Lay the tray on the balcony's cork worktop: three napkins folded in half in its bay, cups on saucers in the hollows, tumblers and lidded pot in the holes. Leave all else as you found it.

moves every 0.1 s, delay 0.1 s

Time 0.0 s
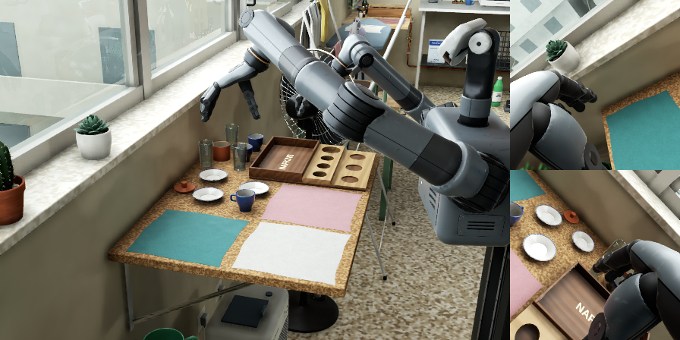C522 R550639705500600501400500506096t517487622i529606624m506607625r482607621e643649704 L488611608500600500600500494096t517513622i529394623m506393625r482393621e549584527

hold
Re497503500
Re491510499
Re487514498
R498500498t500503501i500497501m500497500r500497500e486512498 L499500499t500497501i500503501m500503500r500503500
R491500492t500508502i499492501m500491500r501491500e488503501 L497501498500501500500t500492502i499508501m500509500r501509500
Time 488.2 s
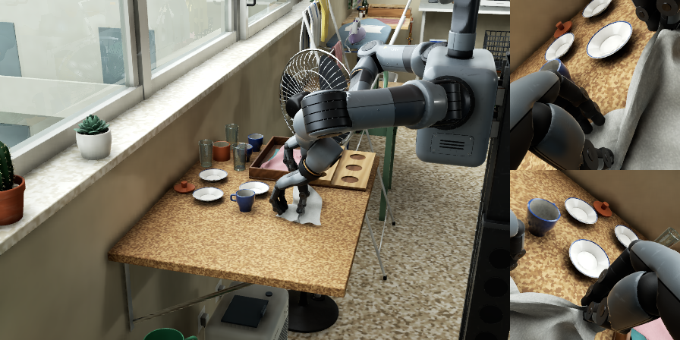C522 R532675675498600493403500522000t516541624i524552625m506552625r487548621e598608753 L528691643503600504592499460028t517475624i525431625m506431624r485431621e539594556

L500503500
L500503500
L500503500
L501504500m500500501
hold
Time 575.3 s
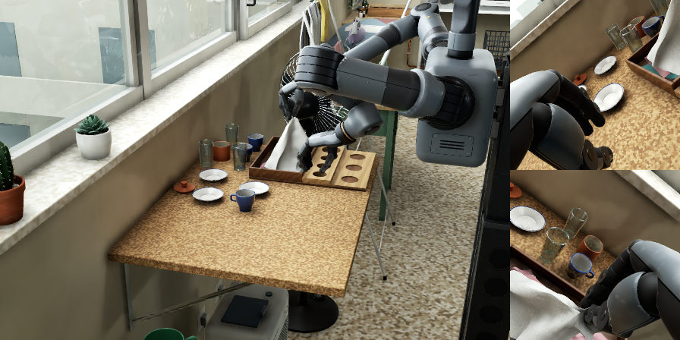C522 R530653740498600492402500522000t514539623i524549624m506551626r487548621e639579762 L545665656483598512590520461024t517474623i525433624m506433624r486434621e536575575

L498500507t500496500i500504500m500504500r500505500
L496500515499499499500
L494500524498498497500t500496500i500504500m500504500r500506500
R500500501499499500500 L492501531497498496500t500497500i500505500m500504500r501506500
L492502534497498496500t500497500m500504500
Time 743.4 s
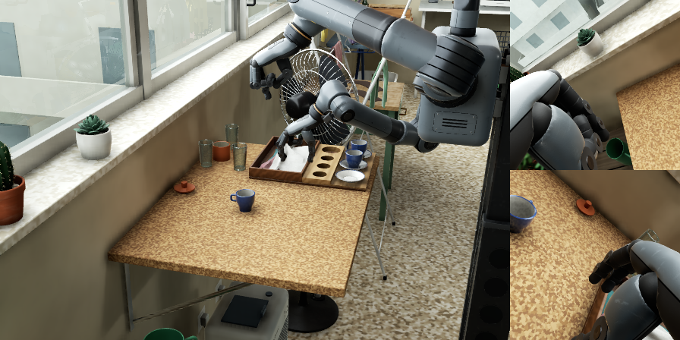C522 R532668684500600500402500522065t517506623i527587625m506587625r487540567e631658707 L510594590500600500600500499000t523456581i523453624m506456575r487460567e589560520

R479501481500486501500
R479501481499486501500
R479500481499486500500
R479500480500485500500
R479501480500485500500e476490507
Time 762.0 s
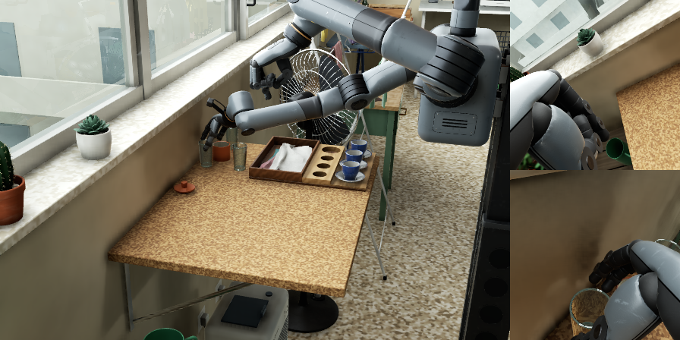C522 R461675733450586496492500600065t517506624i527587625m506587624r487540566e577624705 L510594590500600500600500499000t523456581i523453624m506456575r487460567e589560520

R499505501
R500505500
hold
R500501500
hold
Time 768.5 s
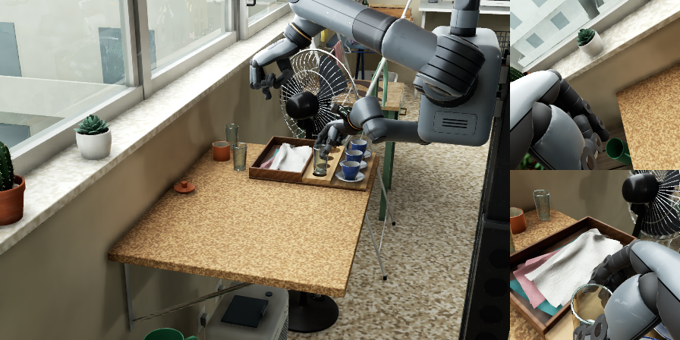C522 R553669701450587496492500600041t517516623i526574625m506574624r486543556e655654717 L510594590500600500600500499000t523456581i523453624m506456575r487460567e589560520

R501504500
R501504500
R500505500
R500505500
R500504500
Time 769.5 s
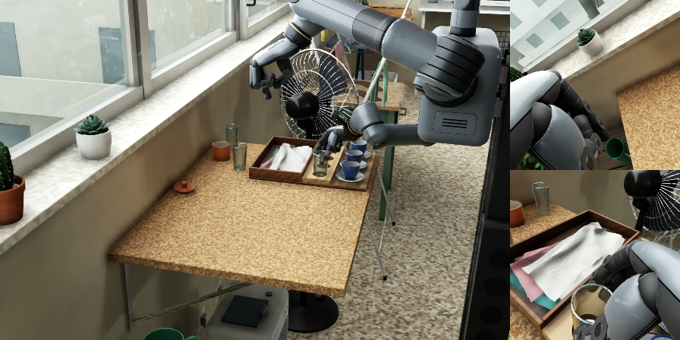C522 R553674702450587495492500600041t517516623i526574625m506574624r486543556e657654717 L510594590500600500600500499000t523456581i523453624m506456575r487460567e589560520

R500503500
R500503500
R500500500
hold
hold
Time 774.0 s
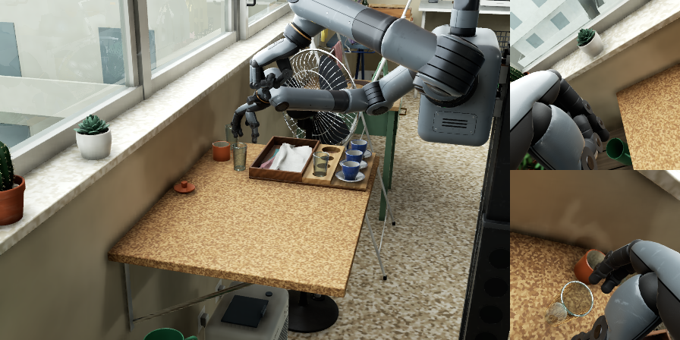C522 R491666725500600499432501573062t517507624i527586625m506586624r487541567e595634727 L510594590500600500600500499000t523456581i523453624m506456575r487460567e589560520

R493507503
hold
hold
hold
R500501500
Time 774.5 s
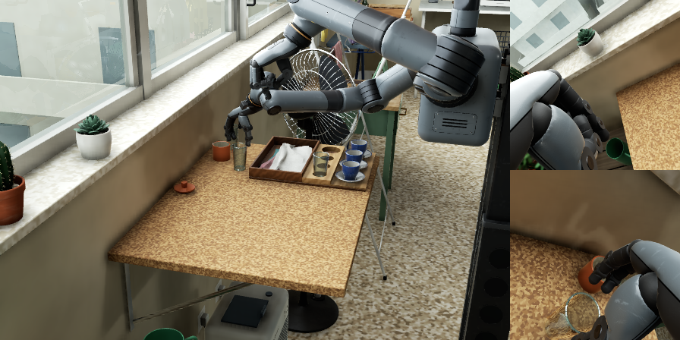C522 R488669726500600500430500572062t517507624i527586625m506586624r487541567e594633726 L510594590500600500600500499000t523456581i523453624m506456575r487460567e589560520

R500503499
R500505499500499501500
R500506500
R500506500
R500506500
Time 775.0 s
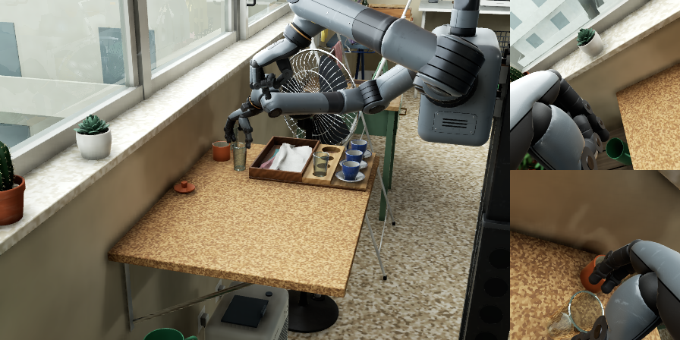C522 R488671725500600500430500571062t517507624i527586625m506586624r487541567e595634726 L510594590500600500600500499000t523456581i523453624m506456575r487460567e589560520

R500506500
R500505499
R500505499
R500506500
R500506500
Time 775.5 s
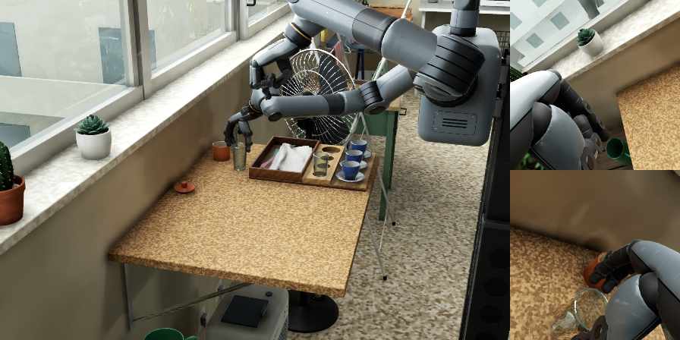C522 R488674725499600500430500571062t517507624i527586625m506586624r487541567e595635725 L510594590500600500600500499000t523456581i523453624m506456575r487460567e589560520

R500506500
R501505500
R501503500
hold
hold
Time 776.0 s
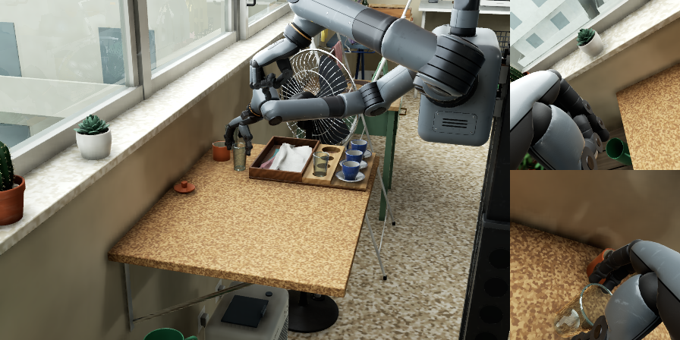C522 R488676725499600500430500571062t517507624i527586625m506586624r487541567e595635725 L510594590500600500600500499000t523456581i523453624m506456575r487460567e589560520

Rt500503500i500497500m500497500
Rt500505500i500495500m500495500
hold
Rt500504500i500495500m500495500
Rt500504500i500495500m500495500
Rt500504500i500495500m500495500
Rt500504500i500495500m500495500
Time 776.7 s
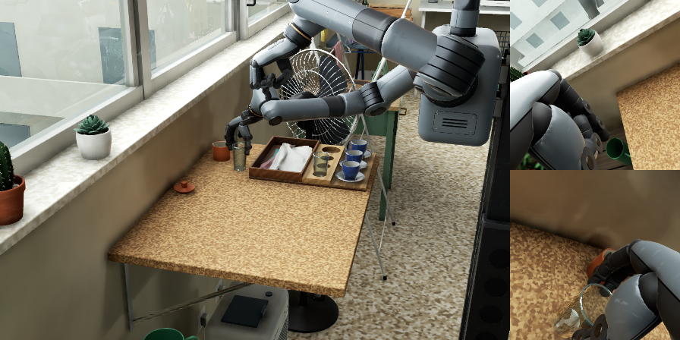C522 R488676725499600500430500571048t517514624i526579625m506578624r487541567e595635725 L510594590500600500600500499000t523456581i523453624m506456575r487460567e589560520

Rt500504500i500495500m500495500
Rt500504500i500495500m500495500
Rt500499500i500499500m500500501
Rt500505499i500498499m500499499r500500499
R500500500t501511498i500496499m500497498r500500497
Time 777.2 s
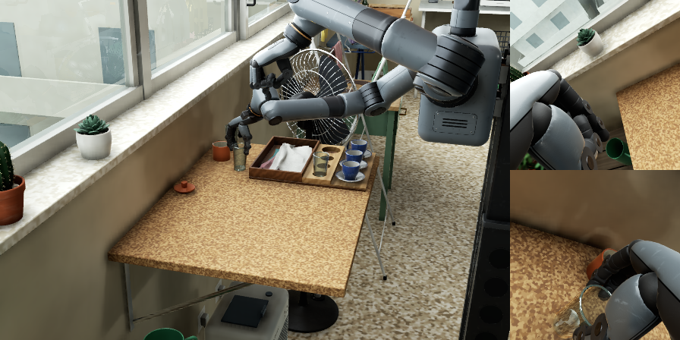C522 R488676725499600500430500571043t517515624i526574625m506575625r487541567e595635725 L510594590500600500600500499000t523456581i523453624m506456575r487460567e589560520

Rt501515498i500494499m500494498
Rt501513498r500500497
Rt501513498i499493499m500493499r500500497
Rr500500497
Rr500500497
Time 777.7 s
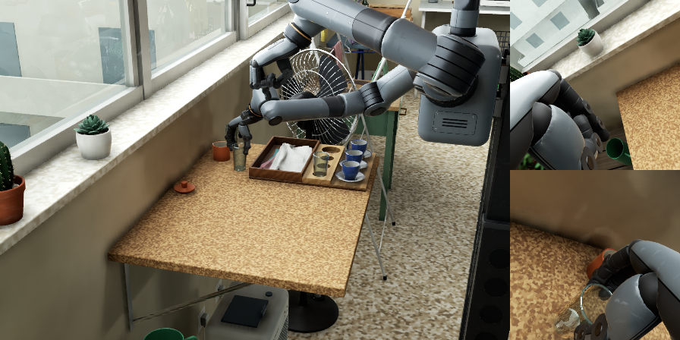C522 R488676725499600500430500571040t517518623i526574624m506575624r487541562e595635725 L510594590500600500600500499000t523456581i523453624m506456575r487460567e589560520

R500498500r500500497
R500492500
R501483501r500501497
R504473501
R508467500500500499500
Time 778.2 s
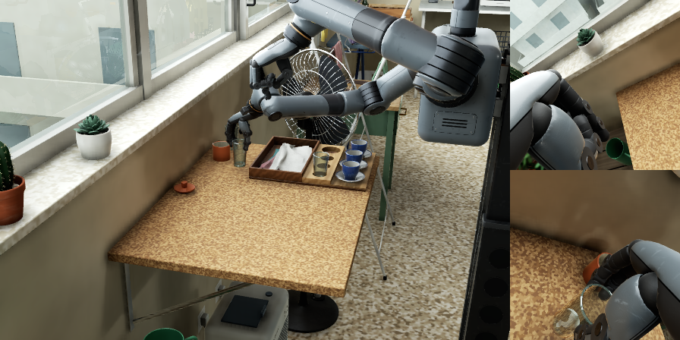C522 R489670725499600500430499571040t517518623i526574624m506575625r487541558e595634726 L510594590500600500600500499000t523456581i523453624m506456575r487460567e589560520

R515472500m500493498r500501499
R522480500e513502512
R530488501e521506514
R536492501e527509513
R539495501e530511511
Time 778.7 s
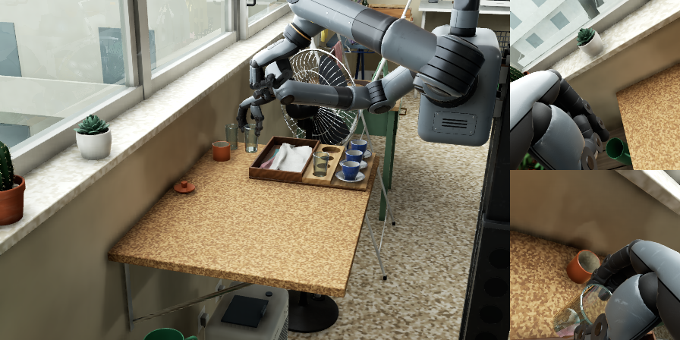C522 R502660726500600500430499571040t517518623i526574624m506574624r486542557e604636732 L510594590500600500600500499000t523456581i523453624m506456575r487460567e589560520

R539497500e531510510
R538499498e530509508
R537500497e530508506
R536502497e530507505
R536502497e530506504
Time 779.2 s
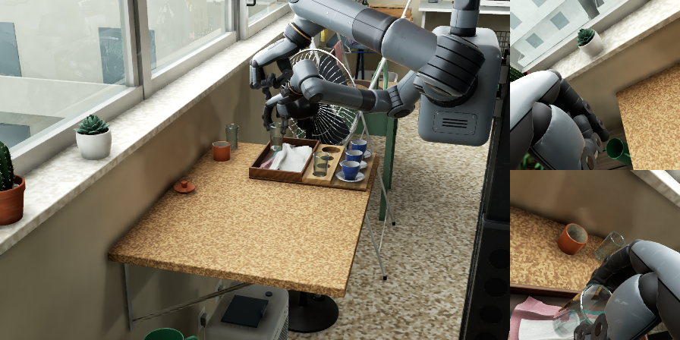C522 R522659725500600500430499571040t517518623i526574624m506574624r486542557e621641737 L510594590500600500600500499000t523456581i523453624m506456575r487460567e589560520

R537502496e531505503
R536501494e531504503
R536502493e531503502
R536503493e532503501
R536505492e533501499
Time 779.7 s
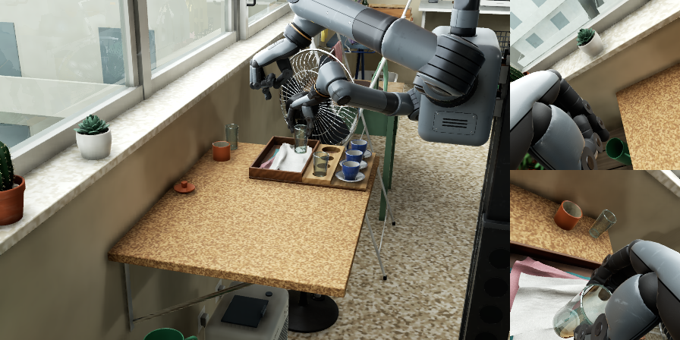C522 R540660723500600501430499571040t517518623i526574624m506574624r486542557e635643738 L510594590500600500600500499000t523456581i523453624m506456575r487460567e589560520

R534507492e533500499
R529510492e529499498
R522512494e524498498
R514512496e517498498
R509512497e512499498
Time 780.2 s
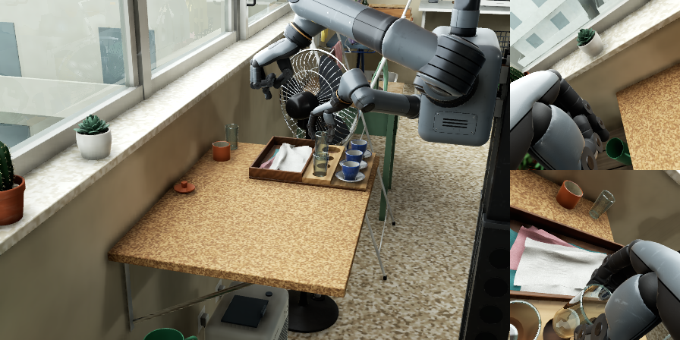C522 R556665719500600501430499571040t517518623i526574624m506574624r486542557e653642737 L510594590500600500600500499000t523456581i523453624m506456575r487460567e589560520

R505507498499500499500e506500499
R501502500
hold
hold
hold
R500502500500501501500
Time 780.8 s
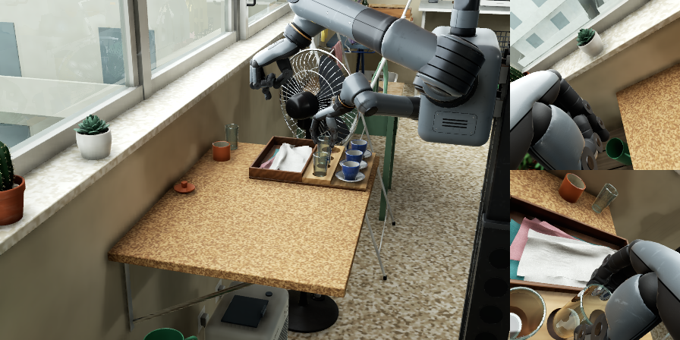C522 R557667719501600500430501571040t517518623i526574624m506574624r486542557e654642737 L510594590500600500600500499000t523456581i523453624m506456575r487460567e589560520

R499504499
R500505499
R500505500
R500505501
R500504501
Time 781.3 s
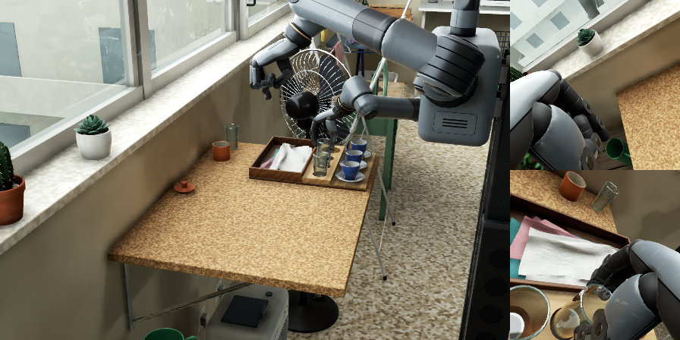C522 R557670718500600500430500572040t517518623i526574624m506574624r486542557e655643737 L510594590500600500600500499000t523456581i523453624m506456575r487460567e589560520

R500504500
R500504500
R500504500
R500504500
R500504500
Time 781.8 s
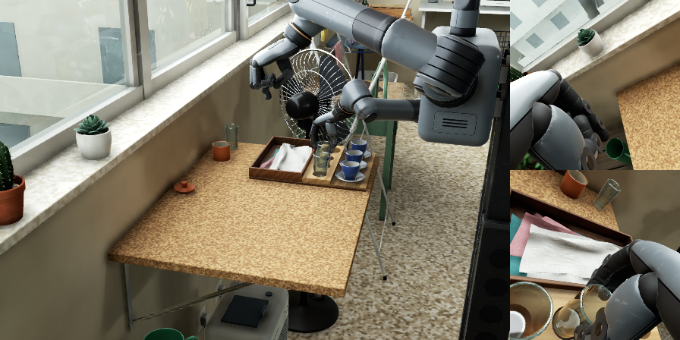C522 R557672718500600500430500572040t517518623i526574624m506574624r486542557e656643736 L510594590500600500600500499000t523456581i523453624m506456575r487460567e589560520

R500499500
hold
R500500501t499513498
hold
hold
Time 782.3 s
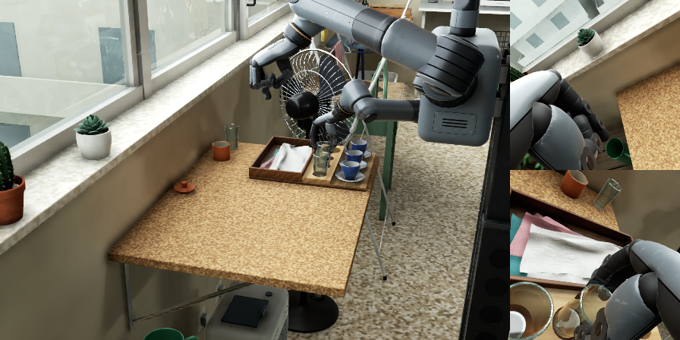C522 R556672719500600500430500572040t516517623i526574624m506574624r486542557e656643736 L510594590500600500600500499000t523456581i523453624m506456575r487460567e589560520

hold
hold
R501501500
R502502499501499500500
R501502499t502513498
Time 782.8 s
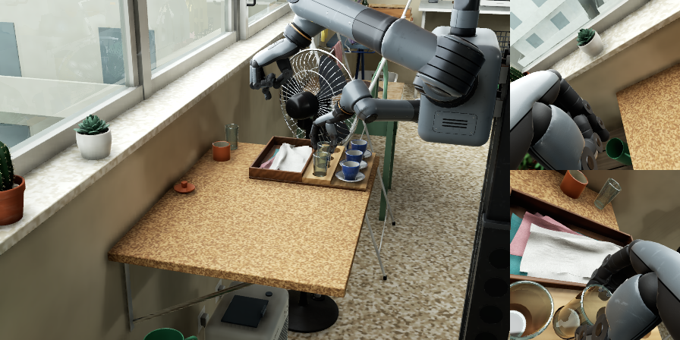C522 R557673718500600500430500571040t516517623i526573624m506574624r486542557e656643736 L510594590500600500600500499000t523456581i523453624m506456575r487460567e589560520

R500502500500500500500
R500502500
R500502500
R500502500
R501502500
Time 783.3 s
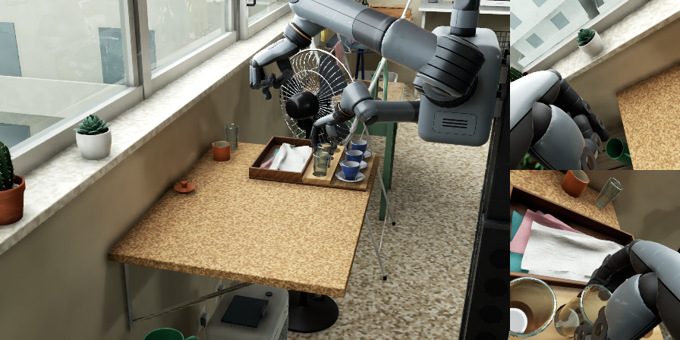C522 R557674718500600500430500571040t516517623i526574624m506574624r486542557e656643736 L510594590500600500600500499000t523456581i523453624m506456575r487460567e589560520

R501502500
hold
R500501500
R500502500
hold
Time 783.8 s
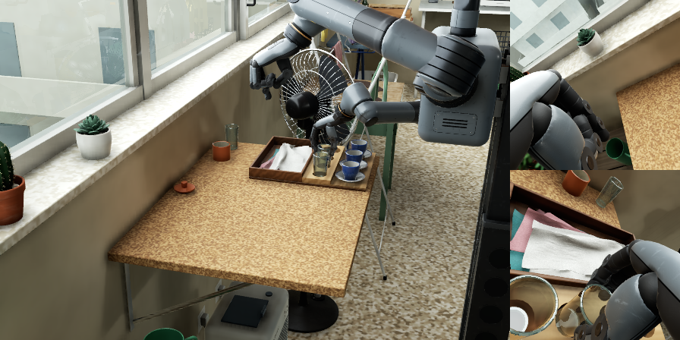C522 R557674718500600500430499571040t517517623i526574624m506574624r486542557e657643736 L510594590500600500600500499000t523456581i523453624m506456575r487460567e589560520

R500500500
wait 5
Rt501512498i500494499
Rt501506499i500497499m500497499
Rt500499500i500501500m500501500
hold
Rt500499500i500502500m500502500
Rt500498500i500502500m500502500
Rt500497500i500503500m500504500
Rt500491500i501509500m500509500r500499504
Rt500493500i501509500m500509500r500498506
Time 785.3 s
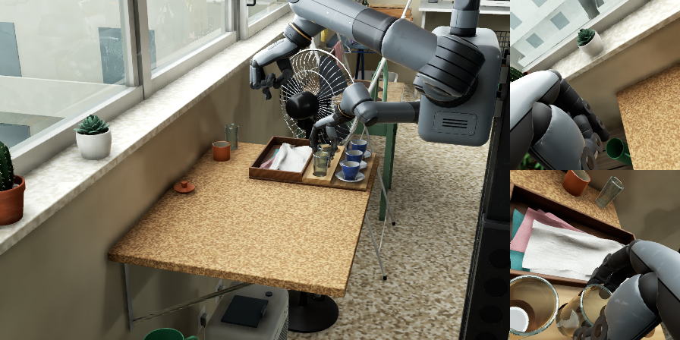C522 R557675718500600500430500571048t516514623i526577624m506578624r486542557e657643736 L510594590500600500600500499000t523456581i523453624m506456575r487460567e589560520

Rr500498507
Ri500503500r500499505
Rr500500504
hold
hold
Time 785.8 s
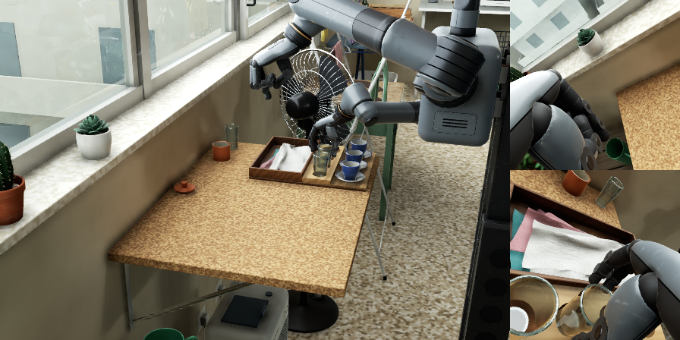C522 R557675718500600500430500571062t516507623i527585624m506586624r487540565e657643736 L510594590500600500600500499000t523456581i523453624m506456575r487460567e589560520

R500498501r500500501
R500490501
R498482502
R488478509
R477479517
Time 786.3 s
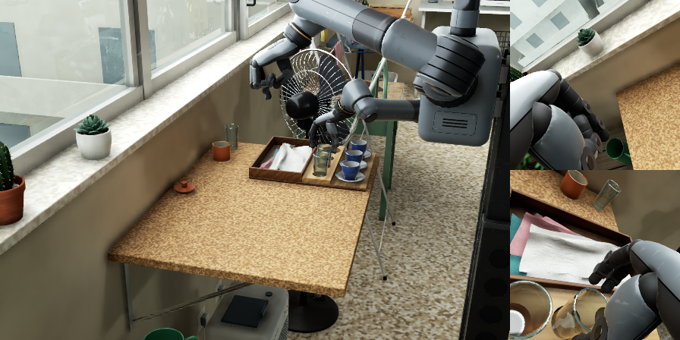C522 R556669719500600500430500571062t516507623i527586624m506586624r487540567e653643737 L510594590500600500600500499000t523456581i523453624m506456575r487460567e589560520

R469486522
R466494525499501500500
R465497527e472496507
R465498527500501500500e471493508
R465498528501501500500
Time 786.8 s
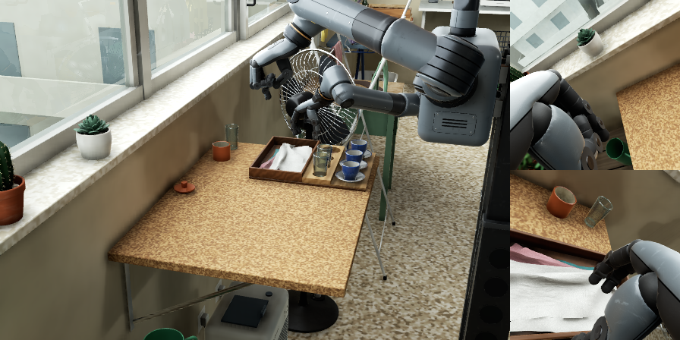C522 R539664732500600499431501572062t516507623i527586624m506586624r487540567e637642740 L510594590500600500600500499000t523456581i523453624m506456575r487460567e589560520

R464498528501502501500
R464499528
R464500526
R464500526
R464501527
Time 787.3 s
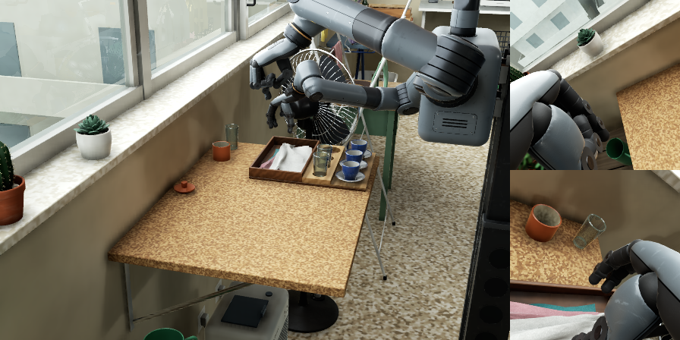C522 R519663746501600499432501573062t516507623i527586624m506586624r487540567e621638741 L510594590500600500600500499000t523456581i523453624m506456575r487460567e589560520

R464501527
R464502526e469485500
R464502526e469483499
R464502527
R464502526
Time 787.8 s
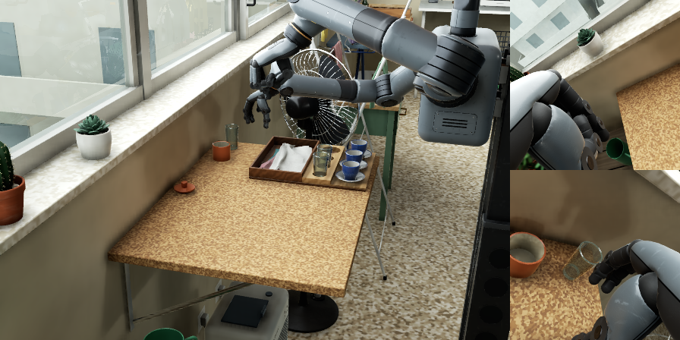C522 R499664761501600499432501573062t516507623i527586624m506586624r487540567e604629739 L510594590500600500600500499000t523456581i523453624m506456575r487460567e589560520

R466503525
R469506522
R474509519
R481509514
R487507510
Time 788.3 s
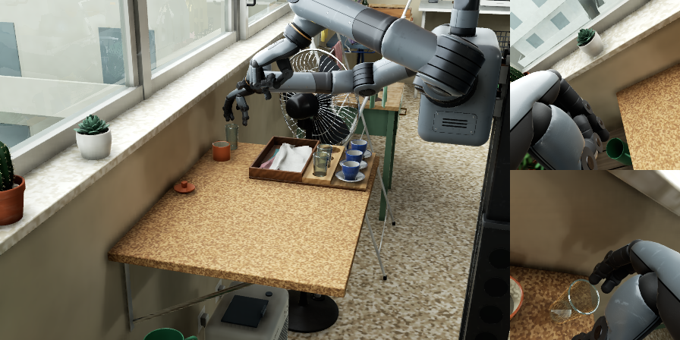C522 R483667771501600499432501573062t516507623i527586624m506586624r487540567e589620733 L510594590500600500600500499000t523456581i523453624m506456575r487460567e589560520

R493504506
hold
hold
hold
R500501500501501500500
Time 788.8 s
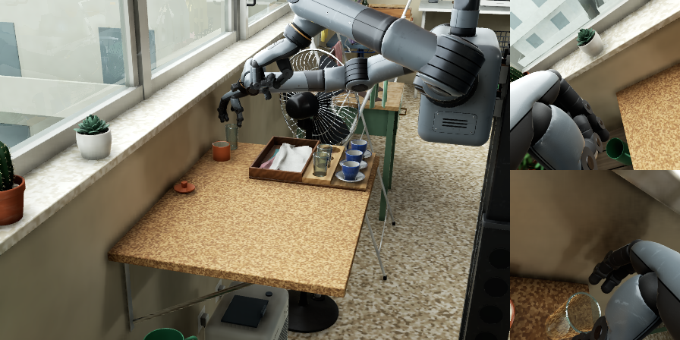C522 R480669774500600499432500573062t516507623i527586624m506586624r487540567e583617730 L510594590500600500600500499000t523456581i523453624m506456575r487460567e589560520

R500503500
R500504499
R500505499
R500506500
R500506500
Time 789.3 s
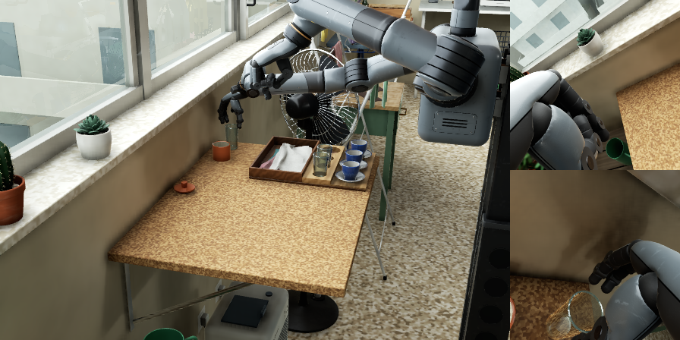C522 R480671774500600500433500574062t516507623i527586624m506586624r487540567e583617729 L510594590500600500600500499000t523456581i523453624m506456575r487460567e589560520

R500505500
R500505500
R500505500
R500505500
R500506500
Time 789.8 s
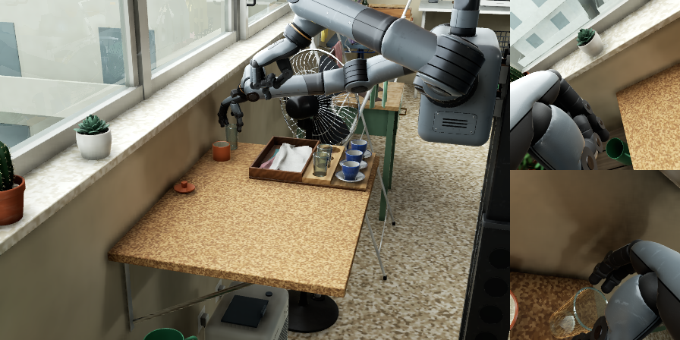C522 R480674774500600500433500574062t516507623i527586624m506586624r487540567e582617728 L510594590500600500600500499000t523456581i523453624m506456575r487460567e589560520

R500506500
R500505500
R500503500
hold
hold
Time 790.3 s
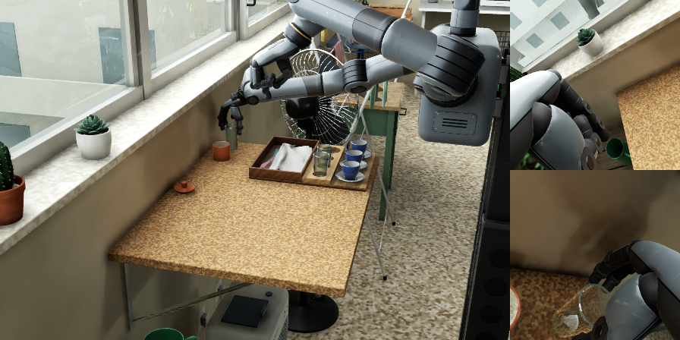C522 R479676774500600500432500574062t516507623i527586624m506586624r487540567e581617726 L510594590500600500600500499000t523456581i523453624m506456575r487460567e589560520

Rt500503500i500498500m500498500
Rt500506500i499494500m500495500
hold
Rt500505500i499495500m500495500
Rt500504500i500495500m500495500
Rt500504500i500495500m500495500
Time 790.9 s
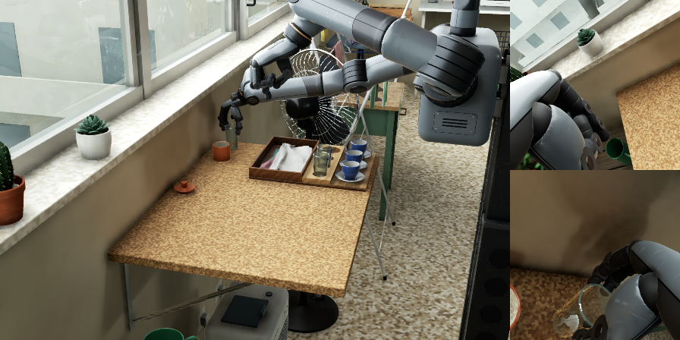C522 R479676774500600500433500574050t516513623i527579624m506581624r487540567e581617726 L510594590500600500600500499000t523456581i523453624m506456575r487460567e589560520

Rt500504500i500495500m500495500
Rt500504500i500495500m500495500
Rt500499500i500501500m500495500
Ri500501500m500495500
Rt501504500i500498500m500499500
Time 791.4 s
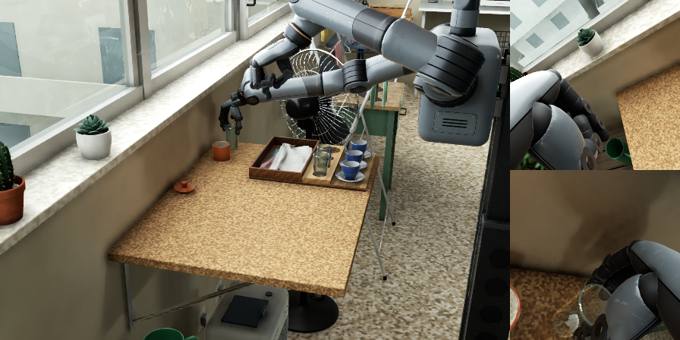C522 R479676774500600500433500574043t516515624i526575625m506574625r487540567e581617726 L510594590500600500600500499000t523456581i523453624m506456575r487460567e589560520

Rt501511499i500495499m500498499r500500497
Rt501516498i499493499m500496498
Rr500500497
Rt501514498i499493499m500493498r500500497
Rr500500497
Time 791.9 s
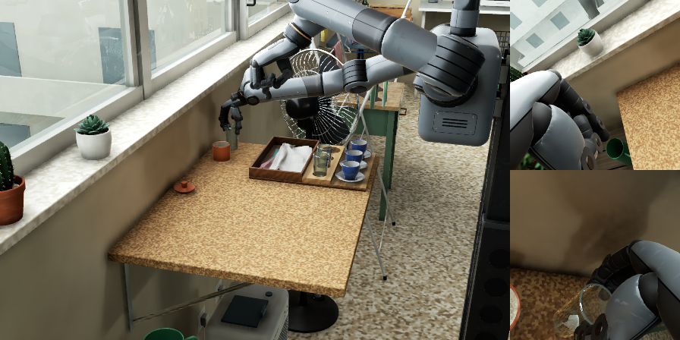C522 R480676774500600500433500574040t516517623i526574624m506574624r487540563e581617726 L510594590500600500600500499000t523456581i523453624m506456575r487460567e589560520

Rr500500497
Rr500500497
R501493499
R503486498r500501497
R509478495
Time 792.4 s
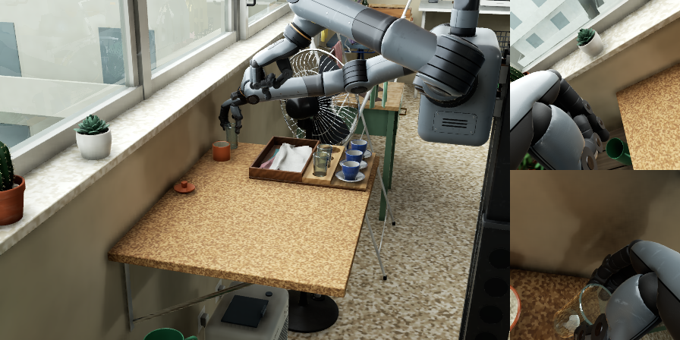C522 R480674773500600500433500574040t516517623i526574624m506574624r487541559e583618728 L510594590500600500600500499000t523456581i523453624m506456575r487460567e589560520

R516473491
R522474489m500494499r500501499e530513522
R527480487
R530486485499501500500
R532490484
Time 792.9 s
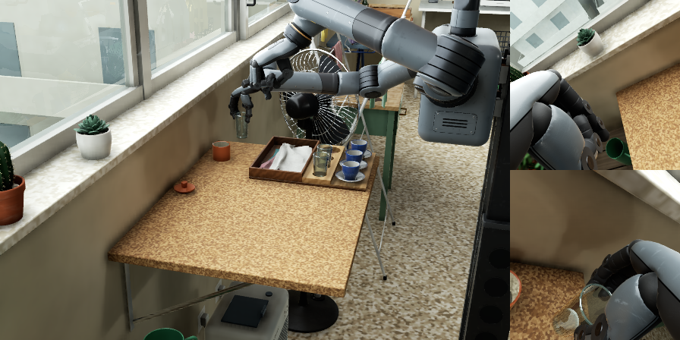C522 R492662768499600501433499574040t516517623i526574624m506574625r487542557e599626739 L510594590500600500600500499000t523456581i523453624m506456575r487460567e589560520

R533493484500501499500
R534495483
R533497483499501499500
R533499483e528510506
R533500484499502499500e528508505
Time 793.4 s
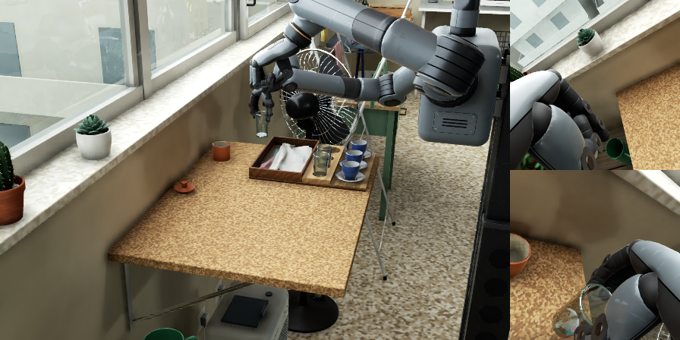C522 R510659759499600501434499575040t516517623i526574624m506574625r487542557e615633743 L510594590500600500600500499000t523456581i523453624m506456575r487460567e589560520

R533501483
R532500483
R533500483500501499500
R533500483500502499500
R533501483
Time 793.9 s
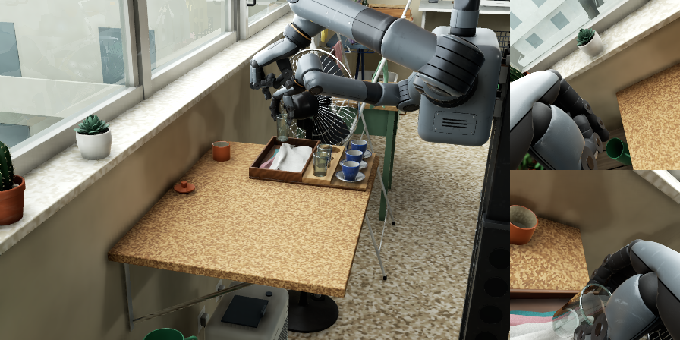C522 R528659750499600501436499577040t516517623i526574624m506574625r487542557e631638743 L510594590500600500600500499000t523456581i523453624m506456575r487460567e589560520

R533501483499502500500
R533501483
R534501484500501499500e528501498
R535502484e530499498
R534505484e531500496
